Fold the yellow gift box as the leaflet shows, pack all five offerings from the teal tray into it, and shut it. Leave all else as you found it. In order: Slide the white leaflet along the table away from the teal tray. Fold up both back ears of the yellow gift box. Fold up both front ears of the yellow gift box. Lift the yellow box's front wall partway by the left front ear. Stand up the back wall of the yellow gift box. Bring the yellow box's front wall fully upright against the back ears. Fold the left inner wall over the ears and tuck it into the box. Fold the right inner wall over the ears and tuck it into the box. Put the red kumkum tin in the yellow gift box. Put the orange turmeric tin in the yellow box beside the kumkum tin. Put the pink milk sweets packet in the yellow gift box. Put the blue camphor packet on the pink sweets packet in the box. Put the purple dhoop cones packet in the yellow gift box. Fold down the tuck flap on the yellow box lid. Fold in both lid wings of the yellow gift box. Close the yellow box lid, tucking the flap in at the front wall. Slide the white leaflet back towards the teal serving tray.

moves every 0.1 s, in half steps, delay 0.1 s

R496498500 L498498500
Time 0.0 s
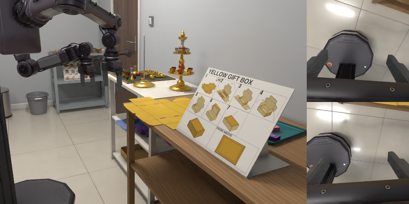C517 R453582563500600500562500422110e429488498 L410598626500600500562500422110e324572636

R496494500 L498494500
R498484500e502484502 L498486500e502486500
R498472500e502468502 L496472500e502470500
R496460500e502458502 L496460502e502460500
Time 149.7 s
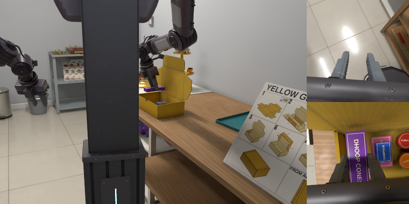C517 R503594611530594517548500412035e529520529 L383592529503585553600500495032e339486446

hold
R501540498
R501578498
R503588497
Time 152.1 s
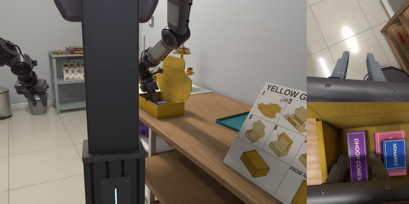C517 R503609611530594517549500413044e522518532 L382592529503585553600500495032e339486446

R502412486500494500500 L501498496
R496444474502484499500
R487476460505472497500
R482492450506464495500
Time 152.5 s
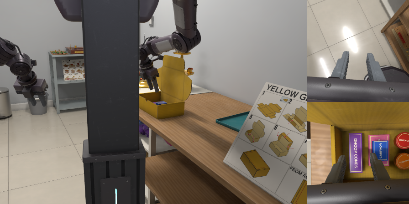C517 R502594607528594521557501418044e532521526 L382592528503585553600500495032e339485446

R480496448506462495500
R480498448505464497500
R480498450504464499500
R480496450505464497500 L502498499
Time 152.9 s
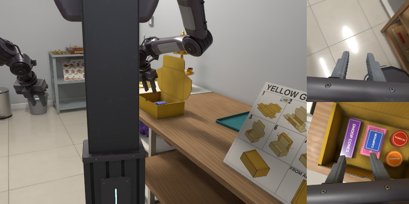C517 R497593596523592533577503437044e542523519 L382592528503585553600500495032e339485446

R480496448505464497500
R479498447505464497500e547474502
R478498449507464498500e546468508
R478496449507464498500e543468509
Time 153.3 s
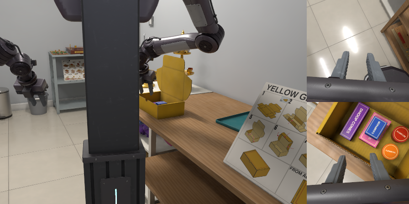C517 R492593585515589542592503461044e552520516 L382592528503585553600500495032e339485446

R479498447505464497500
R479496447505464497500
R479496447504464499500
R479498447504464499500
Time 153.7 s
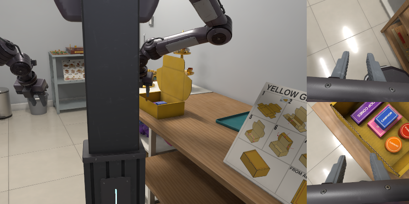C517 R487592574504587548599502488044e561512518 L382592528503585553600500495032e339486446

R477498447507464498500
R477496447507462498500
R480496450505466497500
R491498468502480499500
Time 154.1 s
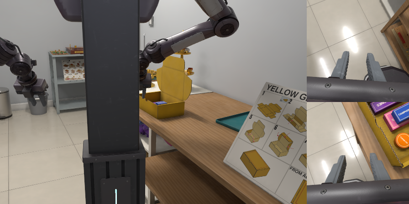C517 R482592562492585552599500516044e566505522 L382592528503585553600500495032e339486446

R498500487
hold
R501500498500500500500
hold
hold
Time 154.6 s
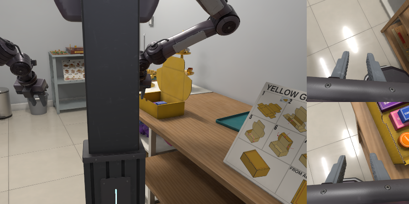C517 R480592560489585552598500521044e566503523 L382592528503585553600500495032e339486446

B501501498
B502504493
B505509485
B508514477
B510518470
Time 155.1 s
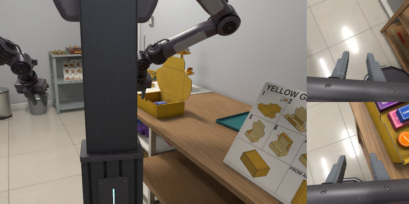C517 R481592560490585552598500519044e566503521 L383592530504585553600500493032e337486449

B512523463
B515527455
B518530449
B520533443
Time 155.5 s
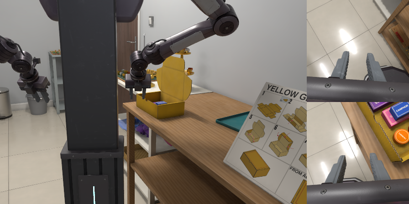C517 R482592561496585553600500508044e563503513 L381592543509585552598500482032e327486467

B522536438
B523539432
B525541428
B527543425
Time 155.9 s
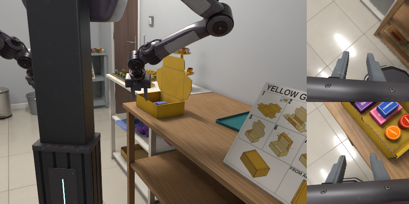C517 R485592563506585552599500489044e555503501 L382592564519585549593500463032e315486500

B528545423
B528546420
B529547418
R501500498 B530547418
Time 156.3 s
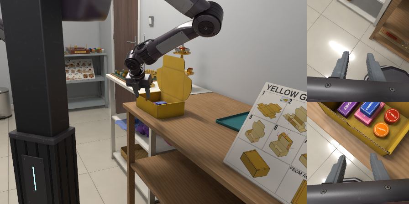C517 R489592564518585550594500466044e543503487 L390592590530585543582500442032e309486543

B530547419
B529546419
B528545421
B527544423
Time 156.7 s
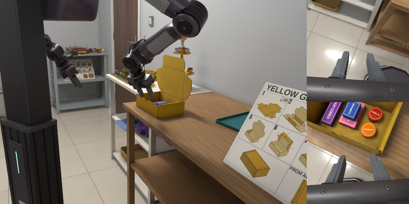C517 R494592565530585544583500444044e526503477 L404592615540585534565500424032e314486590

B526543426
B525541429
B523538434
B521535440
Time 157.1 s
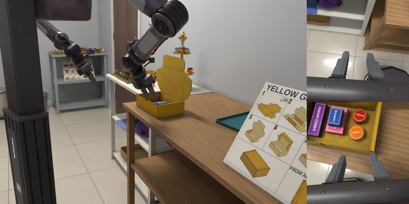C517 R498592564539585536568500426044e510503471 L422592633547585524546500411032e329486629

B519532445
B517528451
B514524458
B511520465
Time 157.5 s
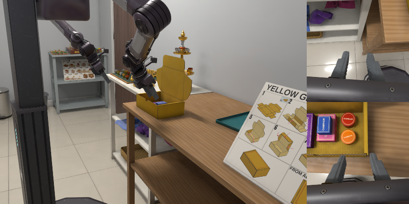C517 R502592563545585528554500416044e497503470 L438592644550585516530500405032e346486656

B509517472
B507512479
B504508488
B501503495
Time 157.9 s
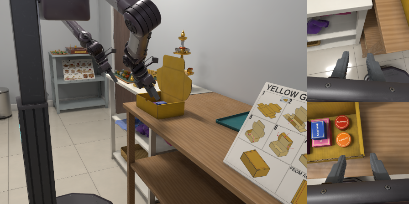C517 R503592562547585524546500411044e490503469 L447592649552585511521500402032e356486669

hold
hold
hold
hold
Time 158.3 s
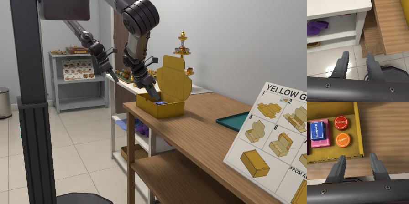C517 R503592562547585524545500411044e489503469 L448592649552585511520500402032e357486670

hold
R514490497504484498496 L528486485500512496508
R527478491505470496500 L558472468500522493500
R535474486506464494500 L570466459499526490500
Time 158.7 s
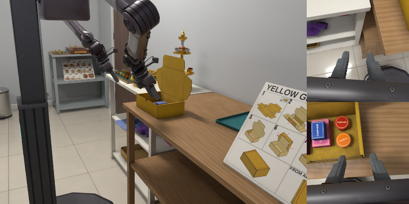C517 R504591562546584527549500413044e490502468 L450591648553584509517500401032e357486670

R535476486508464495500 L570466459499526490500
R533476488508464495500 L568468462499526490500
R531474491506464494500 L565468463499528490500
R531474491506466494500 L564468465499528490500
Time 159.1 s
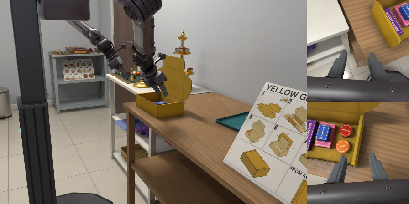C517 R512586560540581543571502430040e490492460 L466584640560580497497499400040e362492670

R531474491506466494500 L562470468499526490500
R530474490505464496500 L555474475499526490500
R530474493507464497500 L550476484500526493500
R529472499508464495500 L542482493500528496500
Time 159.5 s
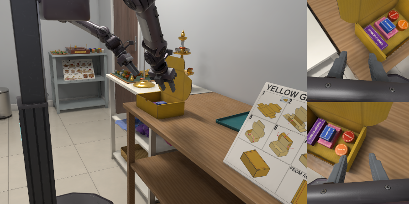C517 R519580558530578555587501451040e489485455 L480578633564575484476499403040e368497669

R527468505506464494500 L536488503500528500500
R526466511508466498500 L528492512502528501500
R524464517512466500500 L522492518502528501500
R521462523513466501500e522492521 L519494519499528502500
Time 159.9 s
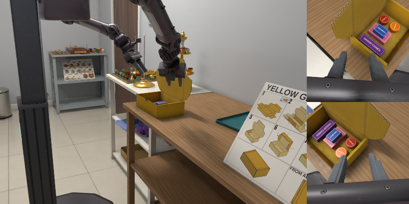C517 R526574559515574566597501477040e490481455 L488575633560575472456501410040e376500670

R521458527513466501500 L520494517499528502500
R522456530513466501500 L522494518502528501500
R519456533512466503500 L521492520502528501500
R519456533511466502500 L519492519502528501500
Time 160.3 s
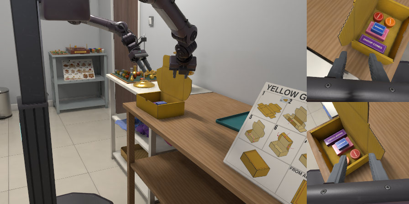C517 R531565565496566575600502503040e495479459 L493574638552575460438500421040e385500670

R520456532512466500500 L519494519502528501500
R520458532513466501500 L521494520500528500500
R519458530512466503500 L519494519499528502500
R519456530512466503500 L519494519502528501500
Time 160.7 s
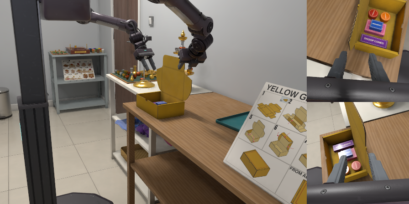C517 R536556572476559577596502529040e502479470 L498573642541576450423500437040e398499670

R517458529511468502500 L517492518502526501500
R510472518507480500500 L510494511502516501500
hold
L494498499500500500500
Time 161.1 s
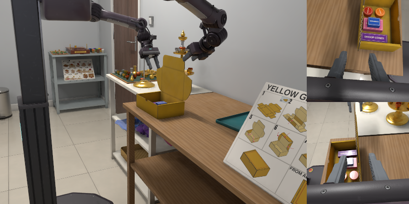C517 R541548578458553574587501549040e508476484 L503572646531577444413500451040e411495668

hold
hold
hold
hold
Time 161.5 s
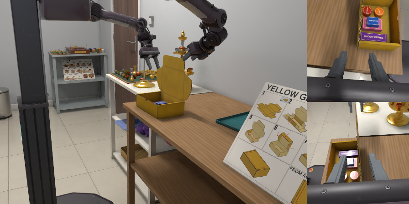C517 R540548577458553574587500549040e508476484 L502572646531577444413500451040e411495668

R499500502
R497500501 L497498501
hold
L497498498
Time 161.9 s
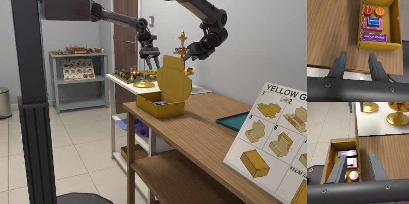C517 R540549578458553574587500549040e508476484 L502572646531577444413499451040e411495668

hold
hold
R488512519500500500480
R478524536499500502500
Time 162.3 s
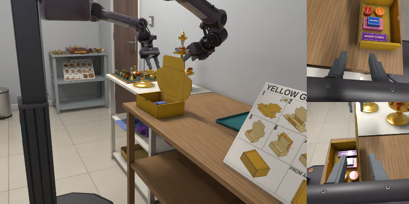C517 R540549578458553574587500549040e508476484 L502572646531577444413500451040e411495668

R474528543
R474526543499500502500
R472528541499500502500
R477526537
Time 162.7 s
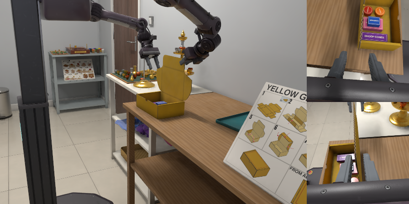C517 R535555588457553573587502549020e509480490 L502572646531577444413500451040e411495668

R485514521
R493502507
hold
R498498496500500500480
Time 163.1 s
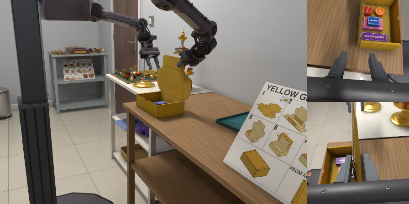C517 R533558592457553573587502549020e509483493 L502572646531576444413500451040e411495668

hold
hold
hold
hold
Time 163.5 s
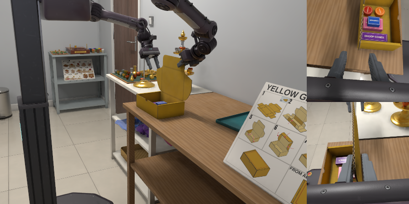C517 R533558592457553573587503549007e509483493 L502572646531577444413500451040e411495668

hold
R497498498501500498500
R493500496507500488500
R488500493514500473500
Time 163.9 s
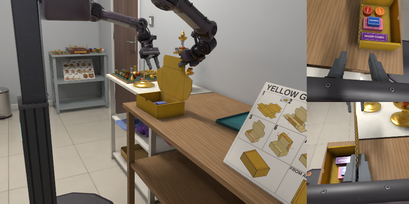C517 R533558592458553574587501549002e509483493 L502572646531577444413500451040e411495668

R486502492517500468500
R486502492518500467500e486504458
R488502493518500467500
R490504494518502467500
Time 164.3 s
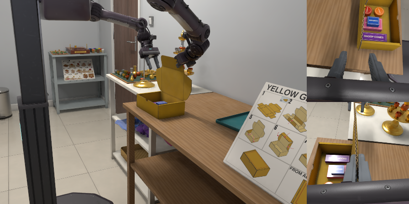C517 R530558590470551580584475548002e506484483 L502572646531577444413500451040e411495668

R491504495518502467500
R491504495518500467500
R491504495520500468500
R490504496521500466500
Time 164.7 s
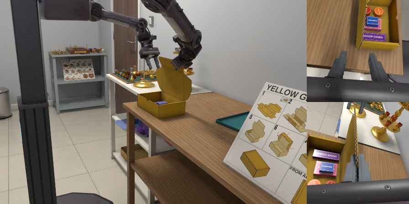C517 R528559589482546587575450543002e502486474 L502572646531577444413500451040e412495668

R492506497521500466500
R492504497520500468500
R493502496520500468500
R493504496520500468500
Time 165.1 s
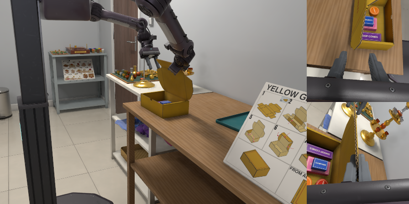C517 R527561588492537593560428534002e498489470 L502572646531577444413500451040e412495668

R493504496520500468500
R494504499518500467500
R494506499519500465500e495524511
R495506497520500468500
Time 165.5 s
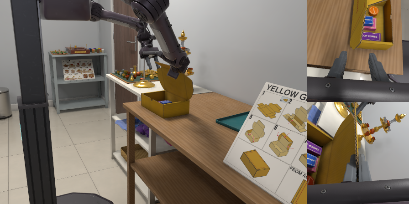C517 R526562588499525597541412523002e496493469 L502572646531577444413500451040e412495668

R497506498520500468500
R496504500518500467500
R497506498518500467500
R498506499520500468500
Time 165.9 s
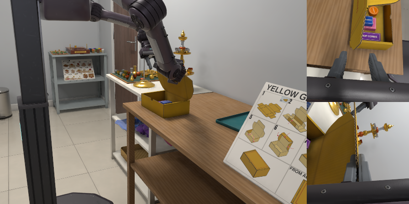C517 R525564588504511599518402510002e494498471 L502572646531577444413500451040e411495668

R498506499520500468500
R498506499518500467500
R498506499518502467500
R497506501516502470500
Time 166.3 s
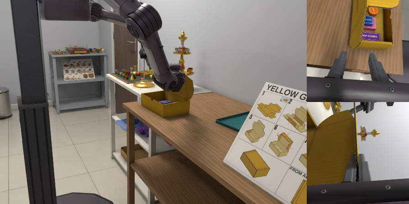C517 R526565588504496600493400496002e491507476 L502572646531577444413500451040e411495668

R497502501512500481500
hold
hold
hold
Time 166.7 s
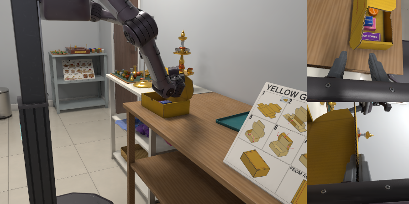C517 R526566588504489599482402490002e488512481 L502572646531577444413500451040e411495668

hold
R497498498
R498496496
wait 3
R498494499493500512500 L500498500
R498490499486500527540
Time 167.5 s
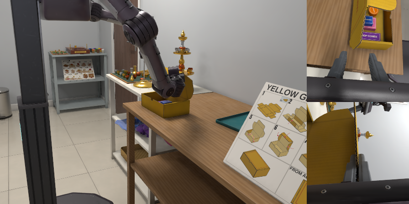C517 R525566588504489599483402490002e488512480 L502572646531577444413500451040e411495668

R498488499483500532540 L501498498
R498488499482500533540 L503498499
R500488500482498533540
R500492500482498533500 L502498501
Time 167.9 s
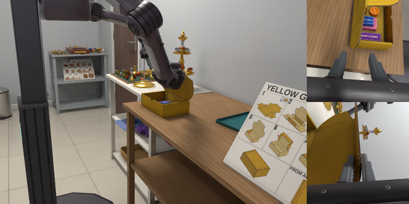C517 R526564588505503600505400503019e492504474 L503572647531576444413500451040e413495668

R500492500480500532500e518464490 L501498503
R500490500481500531500e518464494 L502498501501500498500
R500488500483500532500 L500498500
R500490500482500533500 L500498500
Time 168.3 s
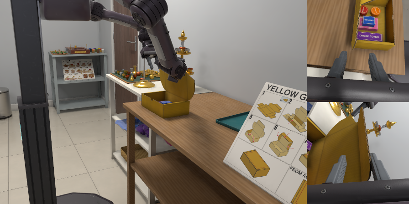C517 R526562588502518598530406517044e495496470 L504572647531576444413500451040e414495667

R502490501482500533500 L500498500500502500500
R503488495483500532500 L502498501
R508476460482498529500 L502498501
R515464427484498526496 L502498501
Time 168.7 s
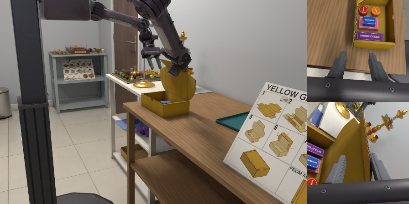C517 R527560588496531595552420529044e497490469 L505572648531576443412500452040e415494667

R521472421481502523500
R527492434476504523500 L499496497501500498500
R531508451472504523500 L502498501
R532518459468504520500 L502500504
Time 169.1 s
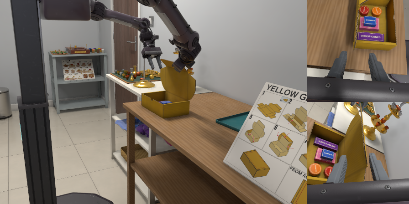C517 R532556573490544589567436539040e495481461 L506572648531577444412501452040e416494667

R534522467468506520500 L502500504
R533524469468506520500 L502498501
R534524476468504520500 L500498500
R535524489468504520500 L498498499
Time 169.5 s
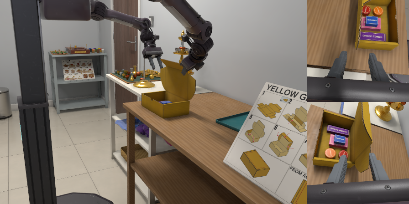C517 R540561565485562577577459548040e499478465 L507572649531576444412501452040e417494666

R536526503468506520500 L500498500
R537530513468506520500 L501498503
R540530520468506520500 L501498503
R536526522470506519500 L499498502501500498500
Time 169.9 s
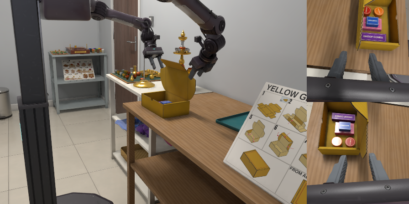C517 R548567564476575562584484552040e507477482 L508572649531576444412501452040e419493666

R521514515480504509500
L496498500
hold
hold
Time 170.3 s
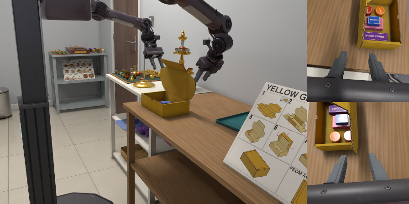C517 R554571568471581551586499551040e511478500 L508572650532576444412502452040e418493666

R498498496
hold
hold
L495498497
